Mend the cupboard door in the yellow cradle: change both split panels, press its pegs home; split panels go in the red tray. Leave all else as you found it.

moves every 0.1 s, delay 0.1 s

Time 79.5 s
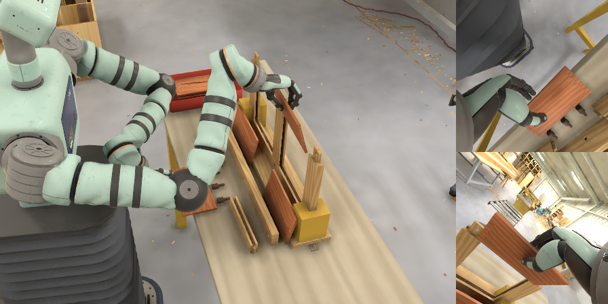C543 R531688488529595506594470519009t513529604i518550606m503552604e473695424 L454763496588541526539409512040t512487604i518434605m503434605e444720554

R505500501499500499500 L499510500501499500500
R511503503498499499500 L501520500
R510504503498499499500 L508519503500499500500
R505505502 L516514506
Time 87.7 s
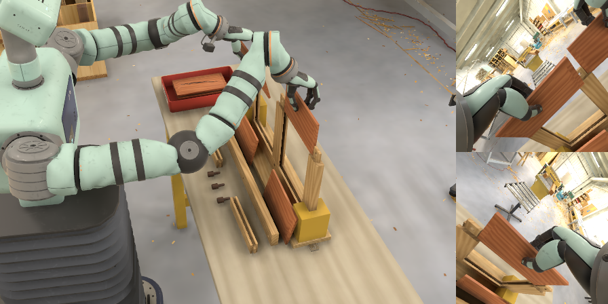C543 R540691491501600495598500522009t513529604i518550605m504552604e473680437 L511686540529595508408531474009t514470603i517448605m503449605e441691583

hold
L498498499
R498503499 L500499499
R497511499499500500500 L505500500501501499500
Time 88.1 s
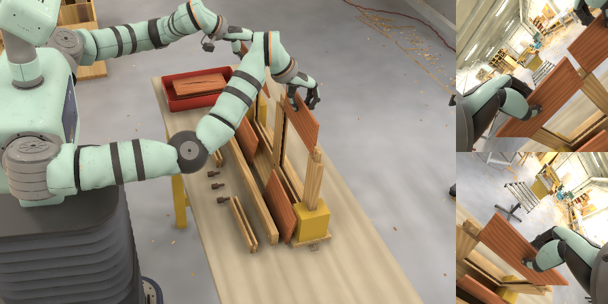C543 R540692491501600495598500522009t513529604i518550605m504552604e473681437 L511686540529595508408531474009t514470603i517448605m503449605e441691583

R498522498 L508501501502502499500
R498534498 L508502501502502499500
R498540499 L506501500
R498542499
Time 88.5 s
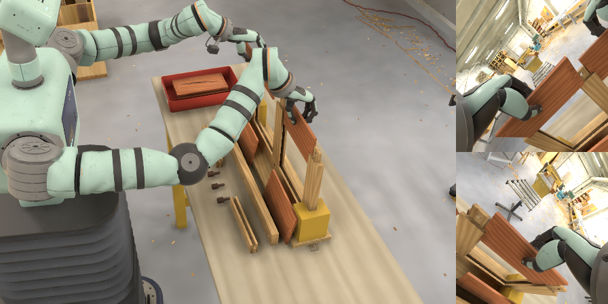C543 R540706491501600494598500522009t513529604i518550605m504552604e473690434 L515688541530595510408532477009t514470603i517448605m503449605e442692582

R498543499 L498497499501500500500
R498542499
R498542499 L498498499
R498542499
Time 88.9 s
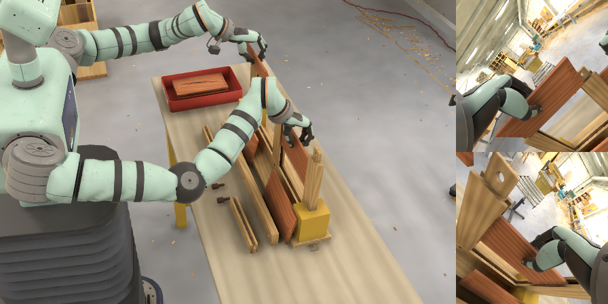C543 R540723491501600494598500522009t513529604i518550605m504552604e471699433 L515688541530595511408532478009t514470603i517448605m503449605e442692582

R498538499
R499530499
R499522499e498506499
R498514499
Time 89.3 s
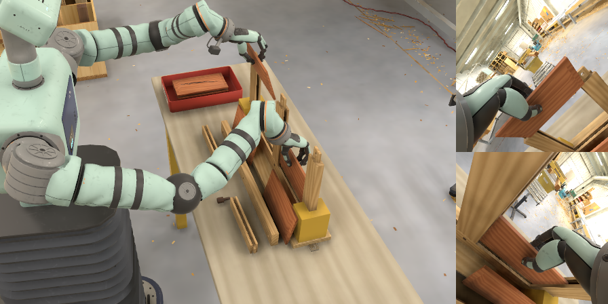C543 R540739491501600494598501522009t513529604i518550605m504552604e469706432 L515688541530595511408532477009t514470603i517448605m503449605e442692582

R498507498
hold
hold
hold
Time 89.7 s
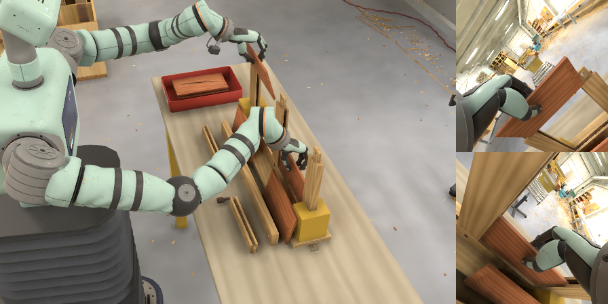C543 R540742491501600494598500522009t513529604i518550605m504552604e469708431 L514688541530595511408532477009t514470603i517448605m503449605e442692582

Rt502511496i499490496 L507500501
R499498499t501504499i500497499m500499500 L513503503500501499500
Rt500499500i500501500m500501500 L511504502
R498496499t500499500i500501500m500502500 L505504500
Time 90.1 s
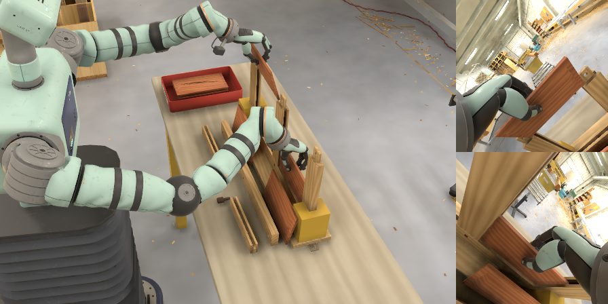C543 R540742491501600494598500522011t513528604i518551605m504552604e469708431 L518689542531595510408532478009t514470603i517448605m503449605e442693582

R498485499t500498500i500502500m500502500 L499502499
R497473498t500501500i500499500m500500499 L495500498
R493465491501499500500t500497500i500504500m500503500 L494500498
R487465483501498501500t500491500i500510500m500510501 L495500498500500501500
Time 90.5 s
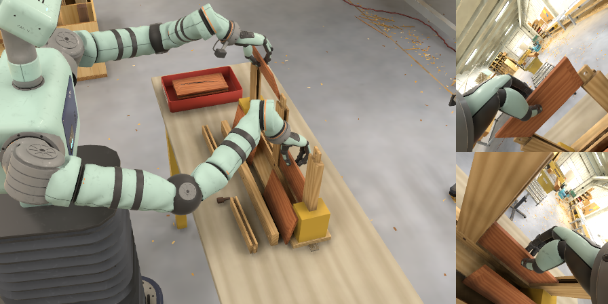C543 R540735490501600495597500522013t512527604i518552606m504554604e469706431 L518691542531594510408533478009t514470603i517448605m503449605e442694582

R475483475502498501500t500490500m500509501 L499499499499500504500
R464504470502497500500m500505501 L503498499498500506500
R461519470e485530460 L505497499498500507500t499488495
R462527473501498501500 L506497500498500508500
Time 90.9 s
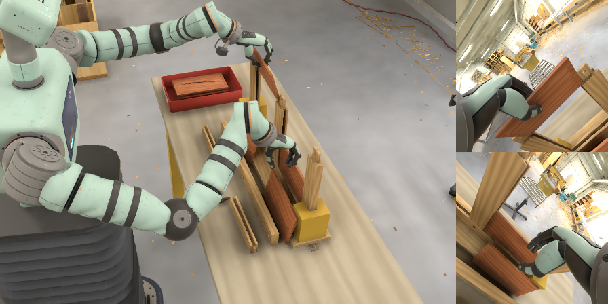C543 R528731480502600498597499526031t512518604i518562606m504562605e468712418 L519691542525596508406526478009t514470603i517448605m503449605e442693581

R464534477501498502500 L506498502498500508500
R467538479 L506497502498500508500
R470541481501499502500 L506497502498500508500
R474541483501498501500 L506498501498500508500
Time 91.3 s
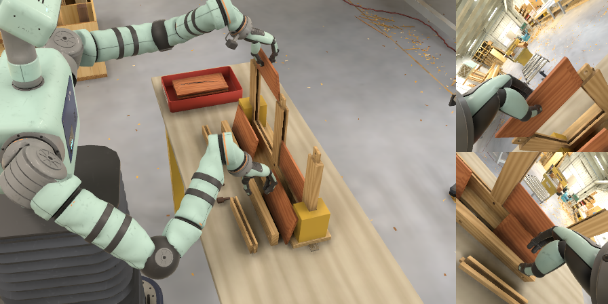C543 R512749469501600499596500528032t512517604i518562606m504562605e455728400 L522691543511599505403512477009t513470603i517449605m503449605e446688577

R480535487 L506498501498500507500
R485526491 L504498501498500506500
R491514495 L502497501499500504500
hold
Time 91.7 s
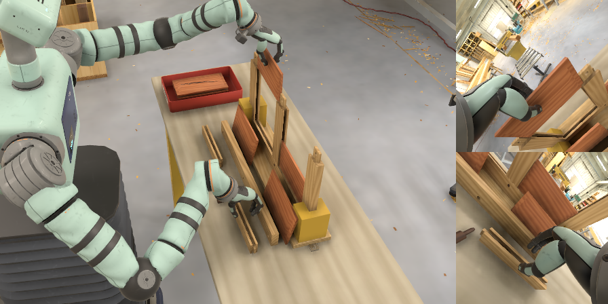C543 R506761465500600500596500529032t512517604i518562606m504562605e448733395 L524691543502600502403502477009t513470603i517449605m503449605e448686574

hold
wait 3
R500498500 L498498500
hold
hold
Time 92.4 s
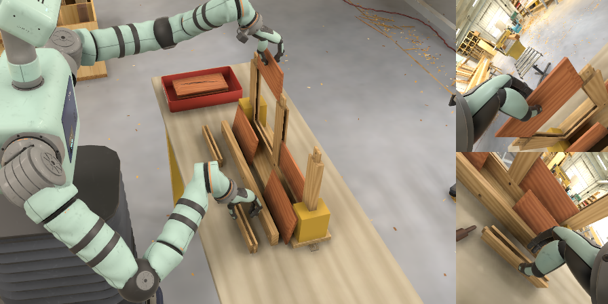C543 R506761465500600500596500529032t512517604i518562606m504562605e447733394 L525691543501600502403502477009t513470603i517449605m503449605e449685574

hold
R499510501500499500500 L499507500499500500500
R499521501 L499517500
R498524501501499500500 L499529500
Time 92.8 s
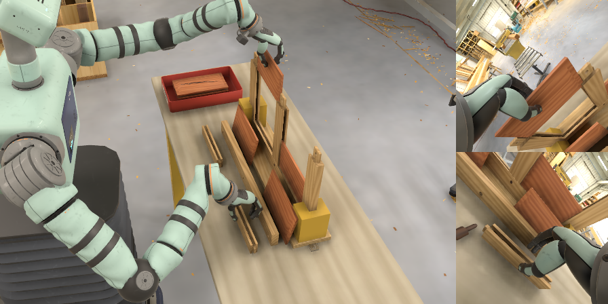C543 R506766465500600500595500530032t512517604i518562606m504562605e446734395 L525695544501600501403501476009t513470603i517449605m503449605e448688574

R498522500t500503500i500496500m500498500 L498537499
R499513499t500508500i500494500m500492500 L498541499
Rm500490500 L498542499
Rt500504500i500494500m500495500 L499543500
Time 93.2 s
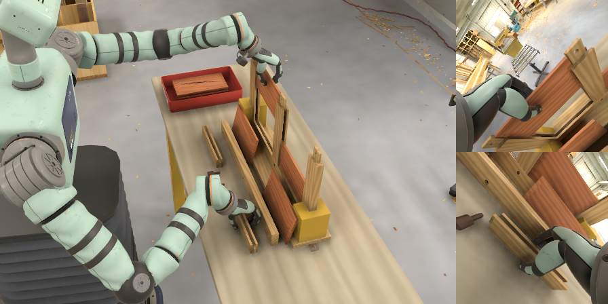C543 R506772465500600500595500531024t512521604i518558606m504558605e444736395 L525711543501600501403501477009t513470603i517449605m503449605e445696576

Rt500503500i500494500m500496500 L499543500
Rt500501499i500498499m500499499 L498543499
Rt501508498i499495498m500497499 L498541499
Rt502515496i499492497m500495498 L499534499
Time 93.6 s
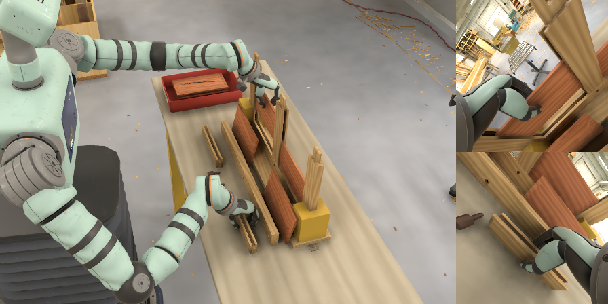C543 R506772465500600500595500531018t512523604i518554605m504554605e444736395 L525731543501600501403501477009t513470603i517449605m503449605e441707576

Rt502516495i499491497 L499526499
Rt502516495i500490497m500493498 L498517499
R499496499t501515495i500489497 L498510499
R498484499 L498505499t501488496m501506497
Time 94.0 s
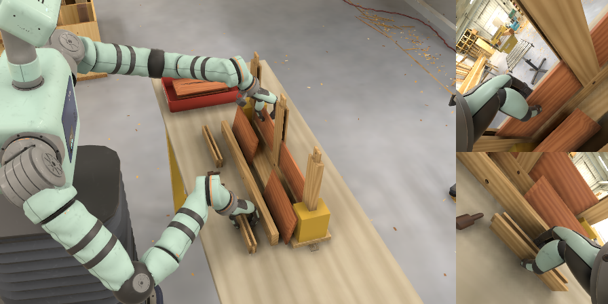C543 R506772465500600500595500531015t513526604i518553605m504553605e444736394 L524742543501600501403501477009t513470603i517449605m503449605e438713576

R497471500
R500460503500500499500 L499499500
R506452507500501498500
R513450512501501496500
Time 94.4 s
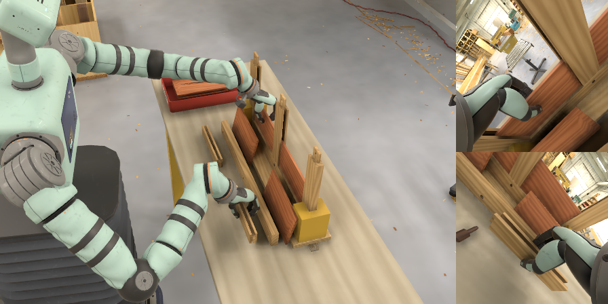C543 R506759466501600501595499531015t513525604i518553605m504553605e447734395 L524742543501600501403501477009t513471603i517449605m504449604e438713576

R518452515502500495500e524480516
R519453517501500495500e525477518
R519452517501501495500
R519452516502501495500
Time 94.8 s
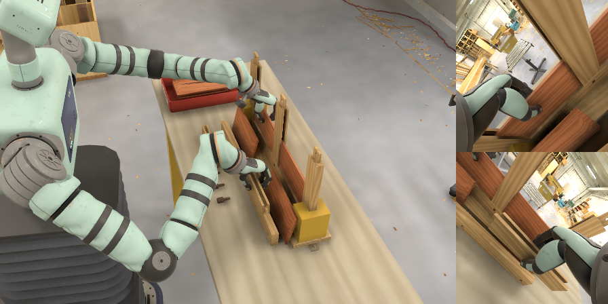C543 R516736474509600503595491529015t513525604i518553605m504553605e459723404 L525742543501600501403501477009t513471603i517449604m504449604e438713576

R519452516502500495500
R519452516502500494500
R519452516501501494500
R520452516501501495500
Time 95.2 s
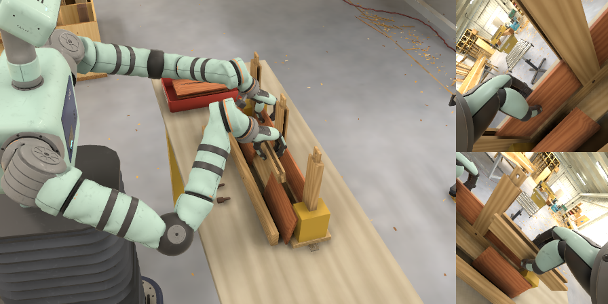C543 R524718480515599505594484529015t513525604i518553605m504553605e466715411 L525742543501600501403501477009t513471603i517449604m504449604e438713576

R519454516502500495500
R515462513502500495500
R510472509501500496500
R505484504
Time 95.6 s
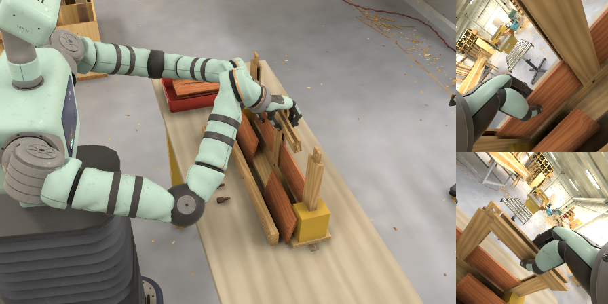C543 R532700487521597506593478528015t513525604i518553605m504553605e472702420 L525742543501600501403501477009t513471603i517449604m504449604e438713576

hold
R499498499501500499500 L499499499
hold
hold
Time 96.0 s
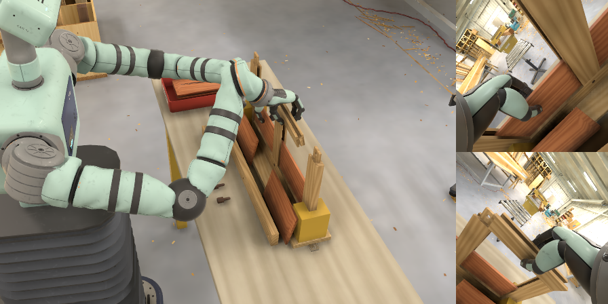C543 R533698488523597507593476528015t513525604i518553605m504553605e472700421 L525742543501600501403501477009t513471603i517449604m504449604e438713576

hold
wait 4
R506499500500499499500 Lt500493498i500504499m500502499
R513500502499498499500 L499498499t499500500i500501500m500501500
R516501504 Lt500501500i500499500m500499500
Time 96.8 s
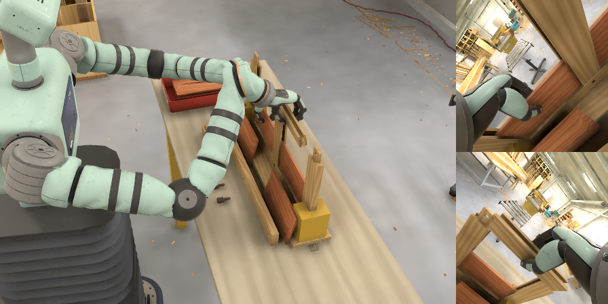C543 R535698488524597507593475529015t513525604i518553605m504553605e472700421 L524742543501600501403501477010t513471603i517449605m504449604e438713576

R515502505 L499496499t500502500i500498500m500498500
R510507503498500498500t500516495i499491497m500493497 L499485499t500502500i500498500m500498500
R503512501496499498500 L497473500t500499500i500501500m500501500
R499511500496500499500 L488466501500499500500t500505500i500495500m500494500
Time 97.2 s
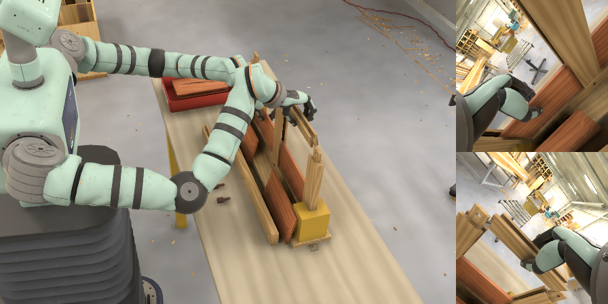C543 R541702490525597503592476531015t512525604i517553605m503553605e473698424 L524737543501600501403501477014t513473603i517447605m504447605e439711576

R498508500499500499500 L477467502t500509500i500492500m500492500
L464483504499498501500t500509501m500491501
R498500500 L456502507499497501500
R498500500502500501500 L457520507t500503501
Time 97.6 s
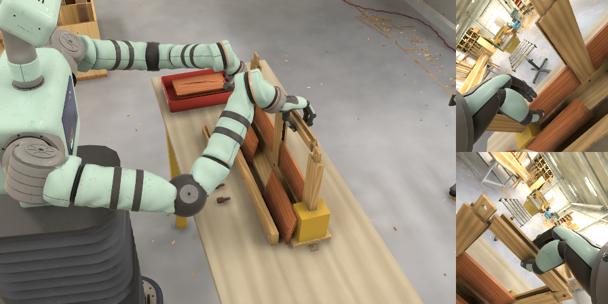C543 R541705490525597503592475531015t512525604i517553605m503553605e472699424 L513729545501600500403502474029t513481604i517440605m504439605e436710581

R499502499505500501500 L461532505500498501500m500499500
R500504498504500501500 L463538502t500501500
R499505497 L465540500500499502500
R497503497 L466540498500499501500
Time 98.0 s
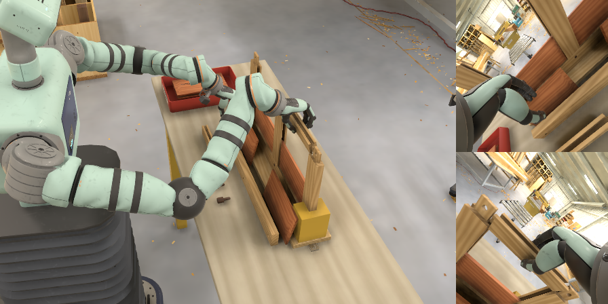C543 R541707490524597507592475530015t512525604i517553605m503553605e472701423 L496744547501600500404501472032t513483605i517439605m504438605e422718589

R496501497 L466538498500499501500
R496500497 L472530497500499501500
R496500497 L480521497i500499501
R498500498499500504500 L489511498
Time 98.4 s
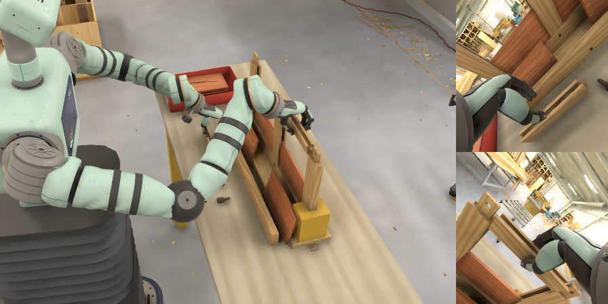C543 R540708490524597507592475530015t512526604i517553605m503553605e471703422 L483760546500600500404500471033t513483604i517438605m504438605e408726592

R500499499498500508500 L495503498
R502499499497500511500
R503499499496500513500
R502499499497500511500
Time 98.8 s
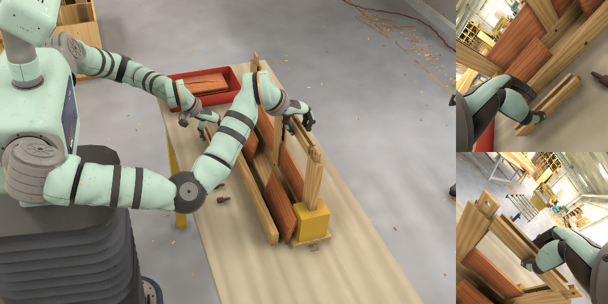C543 R540709490511599503594489531015t512526604i517553605m503553605e472699425 L482761546500600500404500471033t513483604i517438606m504438605e407727592

R501499499498500508500 L500498499
hold
hold
R498498498500501500500
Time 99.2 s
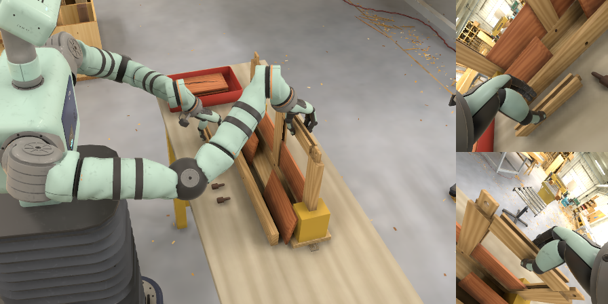C543 R541709490501600500595499531015t512526604i517553605m503553605e473694430 L482761546500600500404500471033t513483604i517438606m504438605e407727592

hold
R499498498500500500500
hold
Rt499515495
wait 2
L500498498
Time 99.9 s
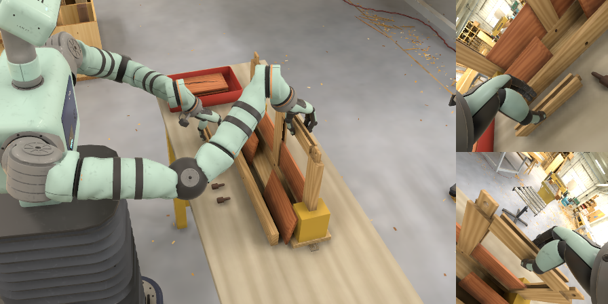C543 R541709490501600500595499530015t512526604i517553605m503553605e473694431 L482761546500600500404500471033t513483604i517438606m504438605e407727592

hold
hold
hold
R498505498502500500500
R498514498503500500500
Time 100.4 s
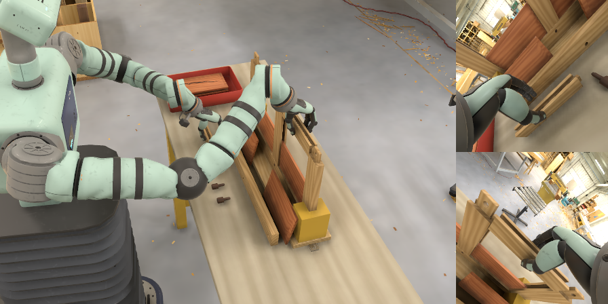C543 R541709490501600500595499530015t512526604i517553605m503553605e473694431 L482761546500600500404500471033t513483604i517438606m504438605e407727591

R499525498
R499533498501500500500
R499537498
R499539498
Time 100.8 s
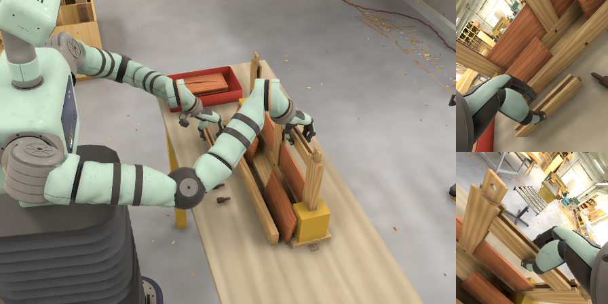C543 R541719490501600503595498530015t511526604i517553605m503553605e472700428 L482761546500600500404500471033t513483604i517438606m504438605e407727591

R499529499t503509497i500493498
R498521499t502489504i501506502m500505502
R498514500t502487505
R499509500t502486504
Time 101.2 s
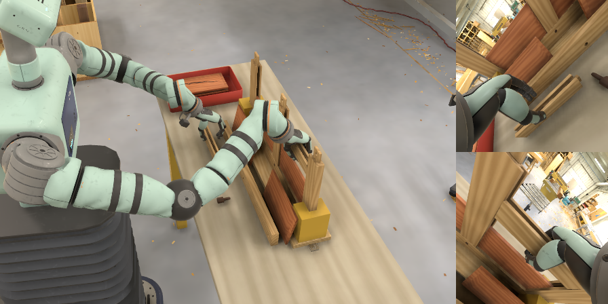C543 R541734490501600503595499530001t512534602i517547604m503549604e469708427 L482761546500600500404500471033t513483604i517438606m504438605e407727591

R499504499t501491502i500503501m500502501
Rt500498501
Rt499502500
Rt499504499
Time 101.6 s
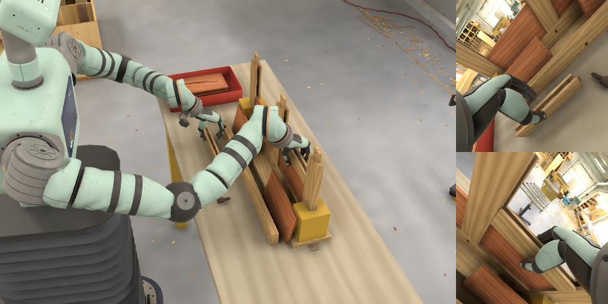C543 R541736490501600503595498530017t513523605i518552605m503552605e469708427 L482761546500600500404500471033t513483604i517438606m504438605e407727591

Ri500499500
Rt500498499i500503500m500504500 L499502499
R499500499t500491499i500510500m500509500 L499513499
Rt500489499i500512499m500509500 L499521499t500496500i500507500m500505500
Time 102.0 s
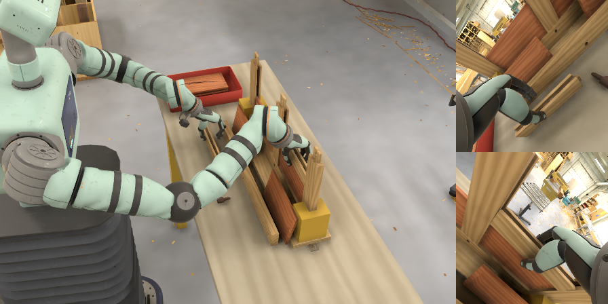C543 R541736490501600503595498530015t513525605i518553605m503553605e469708427 L482762546500600500404500471033t513483604i517438606m504438605e407727591

Rt500493500i500508500 L499523500t500490500m500510500
Rt500498500i500502500 L498520500t500490500i500508499m500505500
L499509499t500496500i500506499m500506500
Ri500498500 L499501499t500499500i500502500m500501500
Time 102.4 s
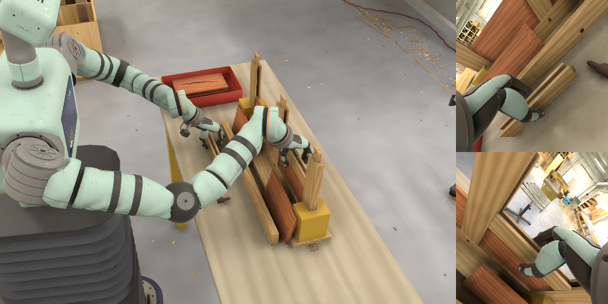C543 R541736490501600503595498530034t512516604i518563605m503561605e469709427 L482772546500600500404500471019t513476605i517444606m504445606e404730590

Lt500496498i500505499m500503499
Lt501488496i500508497m500504498
L499499499t502483494i500511496m500506497
Lm500505498
